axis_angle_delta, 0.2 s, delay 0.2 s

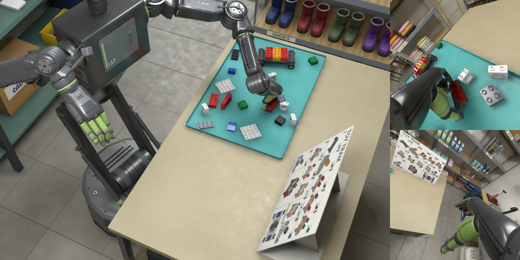R 368 -327 1262, 0 0 -100, 100 0 0, 96, tips 15 -12 123, 21 106 124, 4 106 125, -13 107 122, -28 104 102. L 506 384 841, -1 0 -100, 1 -100 0, 30, tips 16 -16 108, 16 -78 108, 6 -44 74, -10 -40 66, -22 -39 59. Base. Camera 1168 -771 2323, -43 45 -78, 75 66 -3

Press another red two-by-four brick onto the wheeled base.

right position: 0.0 0.0 0.0; rotation: -1.00 0.09 0.01 0.1
left position: -0.1 0.1 0.3; rotation: -0.18 0.29 0.94 0.3; gripper: 1.5; thumb: 0.0 -1.0 -0.1; index: 0.1 0.9 -0.2; middle: 0.0 0.0 -0.5; ring: 0.0 0.0 -0.5; little: 0.1 -0.1 -0.3
base: 0.0 0.0 0.0
